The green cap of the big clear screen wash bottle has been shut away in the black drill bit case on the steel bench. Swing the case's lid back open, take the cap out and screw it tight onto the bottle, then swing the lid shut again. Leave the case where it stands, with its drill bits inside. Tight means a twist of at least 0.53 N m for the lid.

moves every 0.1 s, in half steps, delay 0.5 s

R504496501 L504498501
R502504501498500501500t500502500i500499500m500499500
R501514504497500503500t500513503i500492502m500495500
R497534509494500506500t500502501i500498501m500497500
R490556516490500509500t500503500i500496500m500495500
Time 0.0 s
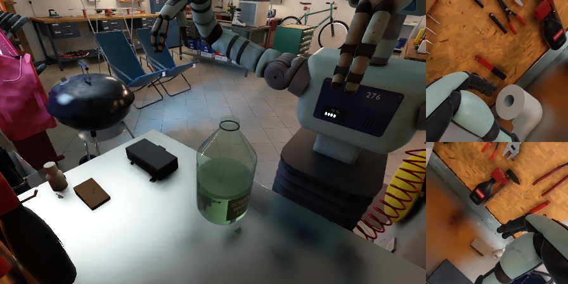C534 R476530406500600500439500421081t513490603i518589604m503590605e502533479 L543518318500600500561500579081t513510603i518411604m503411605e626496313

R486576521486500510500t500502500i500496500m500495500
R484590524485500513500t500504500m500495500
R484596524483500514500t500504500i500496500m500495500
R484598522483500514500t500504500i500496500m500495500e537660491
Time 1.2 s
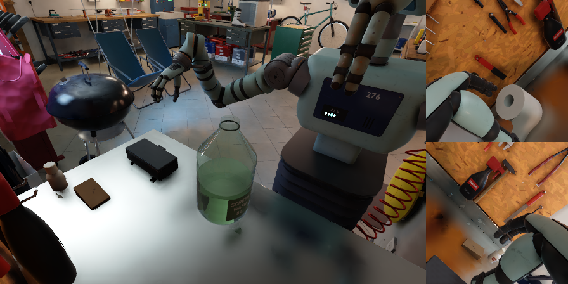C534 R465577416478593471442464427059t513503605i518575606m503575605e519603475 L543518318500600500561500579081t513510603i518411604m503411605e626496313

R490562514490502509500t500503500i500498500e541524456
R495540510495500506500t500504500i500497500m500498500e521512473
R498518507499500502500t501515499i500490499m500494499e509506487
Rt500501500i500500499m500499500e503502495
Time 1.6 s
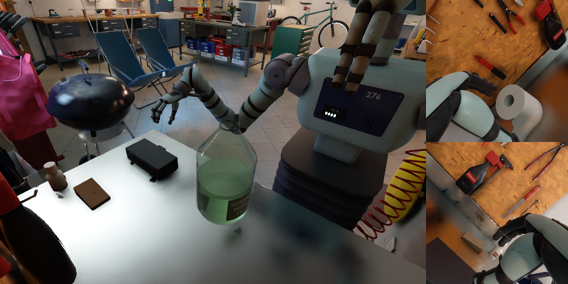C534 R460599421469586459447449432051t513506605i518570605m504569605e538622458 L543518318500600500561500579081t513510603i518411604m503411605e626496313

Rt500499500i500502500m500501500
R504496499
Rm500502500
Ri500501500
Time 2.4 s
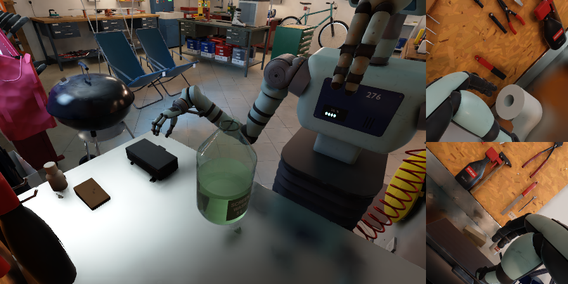C534 R458610423465582455449443436044t513511605i518568605m504568605e544626451 L543518318500600500561500579081t513510603i518411604m503411605e626496313

hold
R502504501497500503500
R502516499494500506500
R501530496490500509500
R500540494486500510500
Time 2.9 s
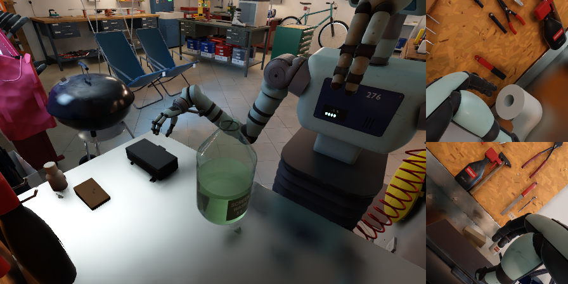C534 R458609423465582455449443436044t513511605i518568605m504568605e544626452 L543518318500600500561500579081t513510603i518411604m503411605e626496313

R496542489486500510500
R491538484488500510500t500499500
R490522482494500506500
R491502484i500501500m500501500e490500476
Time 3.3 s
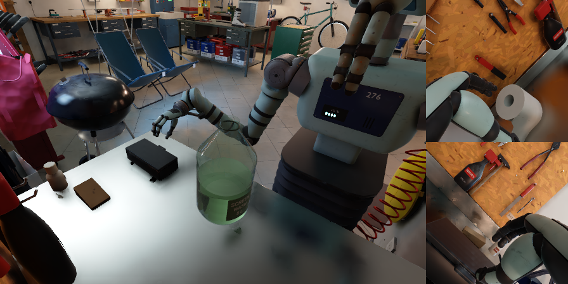C534 R458613422462578451451438438044t513511605i518568605m504568605e547627448 L543518318500600500561500579081t513510603i518411604m503411605e626496313

R492484488502500499500
R495470489505500496500t500498500i500502500m500502500
R495458489508498493500i500501500m500501500
R491452486514496490500t500499500i500502500m500502500
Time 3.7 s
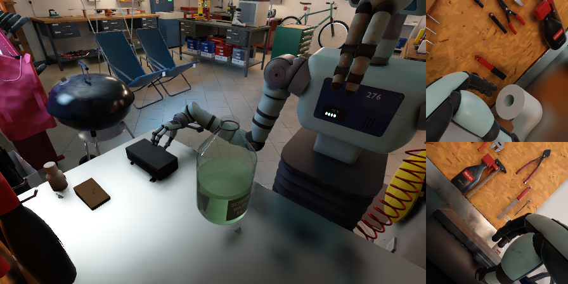C534 R455622419457571445456430444045t513511605i518568605m504568605e550628442 L543518318500600500561500579081t513510603i518411604m503411605e626496313

R485446479517492488500i500501500m500501500
R481444472517488488500t500499499i500502500m500502500e429474526
R479446465519484488500i500501500e419464523
R477450459521480487500t500498499i500502500e413454523
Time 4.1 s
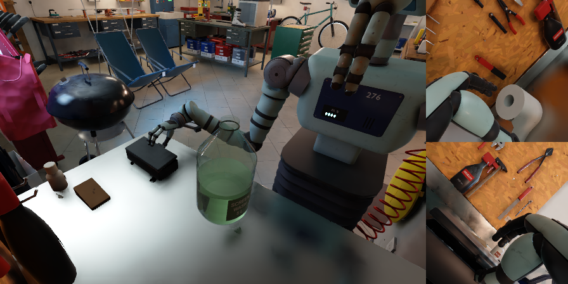C534 R453617416459574447454433441049t512508605i518570605m503570605e545627442 L543518318500600500561500579081t513510603i518411604m503411605e626496313

R474456456521476487500i500501500m500501500
R473464454520474490500t500498500i500501500m500501500
R475474453520472492500t500499501i500501500
R477480453519472494500t500499501i500502500m500502500e431442481
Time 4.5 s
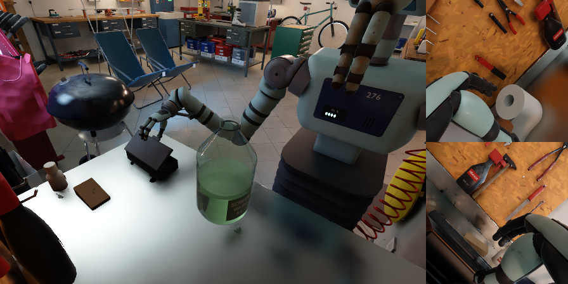C534 R449606410471585456454447428052t513507604i518571605m503571605e530621448 L543518318500600500561500579081t513510603i518411604m503411605e626496313

R478486455517470495500e441444470
R481490460518468497500t501498500i500503500m500503500e447444470
R489484472516470499500t500499500e456446478
R501478489515470500500t500498500i500503500m500503500e465450488 L504496501
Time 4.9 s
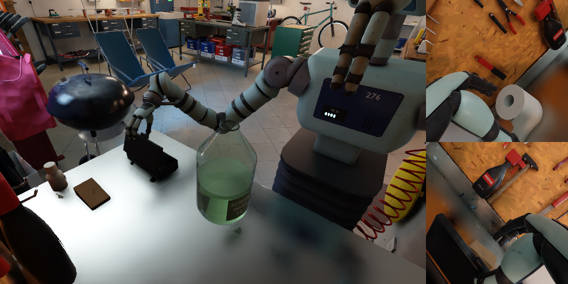C534 R443599400487593467466464413055t512504604i518572605m503572605e511608450 L543518318500600500561500579081t513510603i518411604m503411605e626496313

R513474515513468500500t500498500i500503500m500503500
R524476537511468501500m500503500
R532488557513468500500t500498500i500502500m500503500
R535502567513468500500t500498500i500502500m500503500
